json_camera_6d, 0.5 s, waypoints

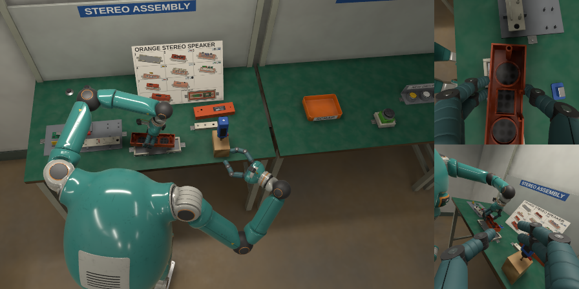R 53 51 1543, -80 -50 33, 54 -84 3, 35, tips 0 -26 145, 12 25 146, -12 25 146. L -313 -28 1772, -42 47 78, 1 -85 52, 52, tips 0 35 145, 12 -34 146, -12 -34 146. Base. Camera 1591, 5 -51 -86
{"right": {"position": [0.053, 0.051, 1.543], "rotation": [-0.264, -0.206, -0.942, 0.543, -0.839, 0.031], "gripper": 0.035, "thumb": [0.000, -0.026, 0.145], "index": [0.012, 0.025, 0.146], "middle": [-0.012, 0.025, 0.146]}, "left": {"position": [-0.313, -0.028, 1.772], "rotation": [-0.908, -0.224, -0.354, 0.008, -0.855, 0.519], "gripper": 0.052, "thumb": [0.000, 0.035, 0.145], "index": [0.012, -0.034, 0.146], "middle": [-0.012, -0.034, 0.146]}, "base": [0.000, 0.000, 0.000]}

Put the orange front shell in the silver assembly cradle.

{"right": {"position": [0.052, 0.051, 1.544], "rotation": [-0.264, -0.208, -0.942, 0.543, -0.839, 0.032], "gripper": 0.035, "thumb": [0.000, -0.026, 0.146], "index": [0.012, 0.026, 0.147], "middle": [-0.012, 0.026, 0.147]}, "left": {"position": [-0.299, -0.008, 1.787], "rotation": [-0.899, -0.111, -0.424, -0.136, -0.849, 0.511], "gripper": 0.037, "thumb": [0.000, 0.012, 0.139], "index": [0.012, -0.016, 0.142], "middle": [-0.012, -0.016, 0.142]}, "base": [0.000, 0.000, 0.000]}
